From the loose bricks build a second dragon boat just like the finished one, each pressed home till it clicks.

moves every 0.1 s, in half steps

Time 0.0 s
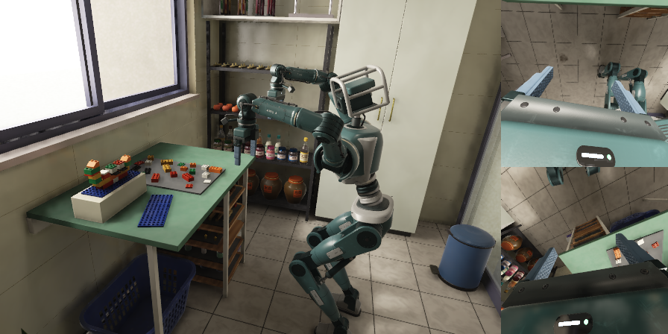C522 R537593649500600500453500411110e605554676 L502612540499600500547500588110e568570506

hold
R500496500 L500496500
R500488500e500488500 L500488500e500488500
R500478500e500476500 L500478500e500476500
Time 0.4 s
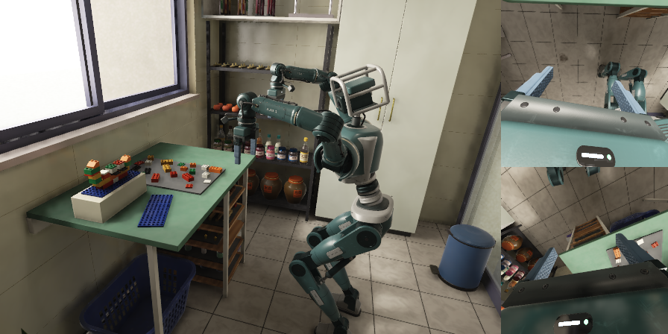C522 R537592649500600500453500411110e605553676 L502611540499600500547500588110e568569506

R500468500e500464500 L500468500e500466500
R500458500e500460500 L500458500e500460500
R500448500e498458499 L500448500e499454502
R500448500e498458499 L500446500e501454503
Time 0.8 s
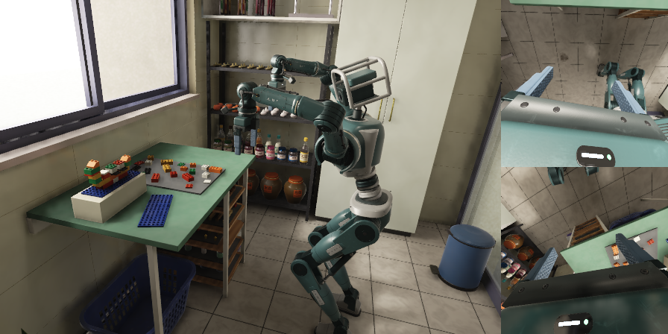C522 R537582649500600500453500412110e605545675 L502600540499600500547500588110e568560506

R500454500e498458499 L500454500e499456502
R500458500e500458500 L500458500e500458500
R500458500e500458500 L500460500e500458500
R500458500e500458500 L500458500e500458500
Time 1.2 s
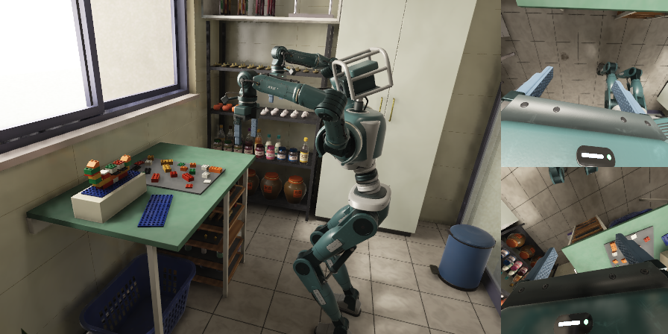C522 R537572649500600500453500412110e605536675 L502591540499600500547500588110e568551507

R500460500e500458500 L500460500e500458500
R500460500e500458500 L500460500e500458500
R500458500e500458500 L500458500e500458500
R500460500e500458500 L500460500e500458500
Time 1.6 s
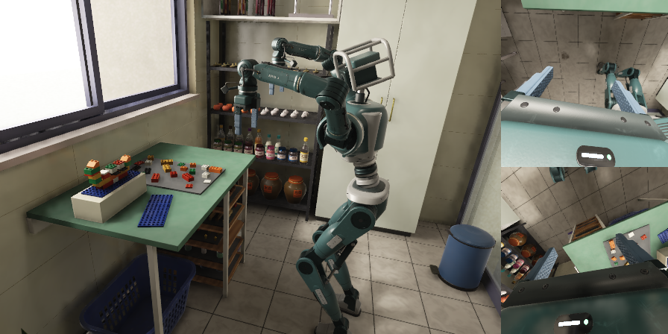C522 R537563649500600500453500412110e605527675 L502582540499600500547500588110e568542507

R500462500e500458500 L500460500e500460500
R500460500e500458500 L500460500e500460500
R500458500e500458500 L500458500e500460500
R500458500e500458500 L500458500e500458500
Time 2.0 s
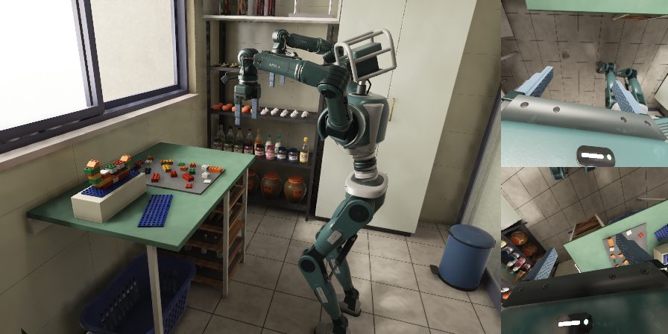C522 R537555649500600500453500412110e605518675 L502573540499600500547500588110e568533507

R500458500e500458500 L500458500e500458500
R500458500e500458500 L500458500e500458500
R500460500e500458500 L500462500e501460498
R500468500e501458503 L500468500e499462497
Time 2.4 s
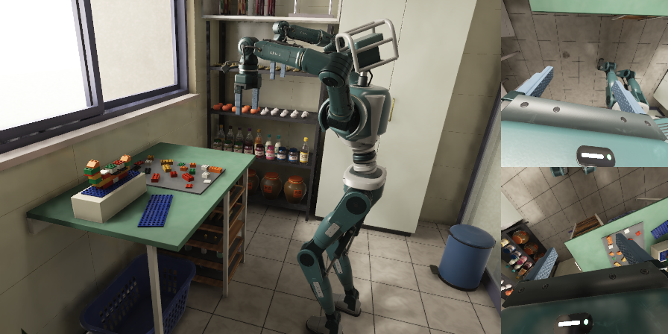C522 R537547649500600500453500412110e605509675 L502565540499600500547500588110e568524506

R500480500e502466504 L500478500e500470496
R500490500e501482503
hold
hold
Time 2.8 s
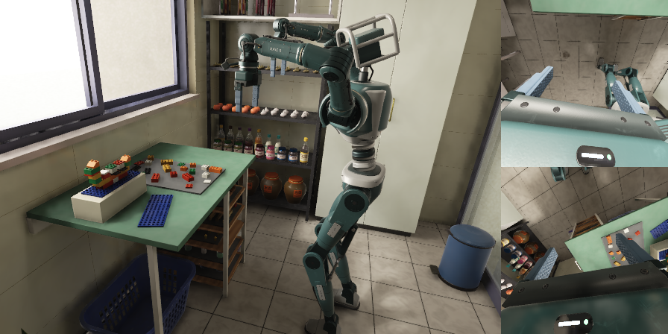C522 R537544649500600500453500411110e605504676 L502563540499600500547500588110e568520506

hold
hold
hold
B501500503
B503500508
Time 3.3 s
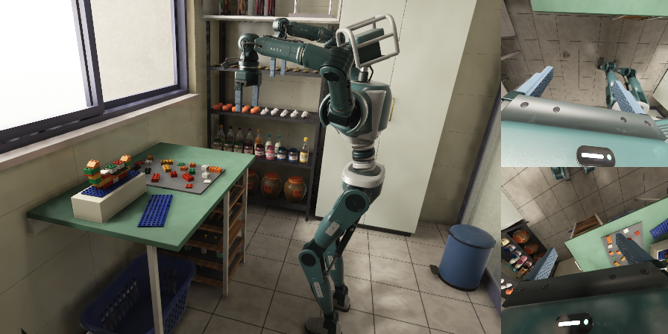C522 R537544648500600500454500411110e605504676 L502563539499600500547500588110e568520506

B506500516
B508500524
B511500531
B513500537
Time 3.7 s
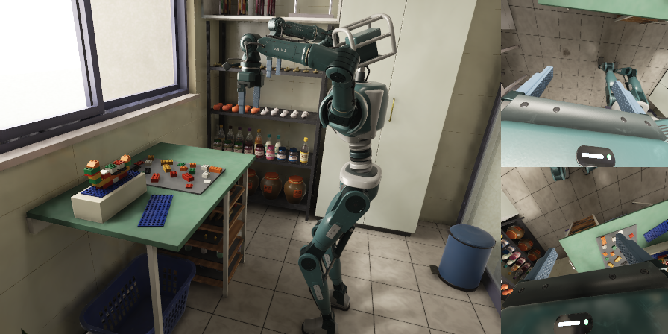C522 R531544643500600500461500408110e598504675 L504563531499600500540500592110e572520503

B516500544
B518500551
B520500557
B522500562
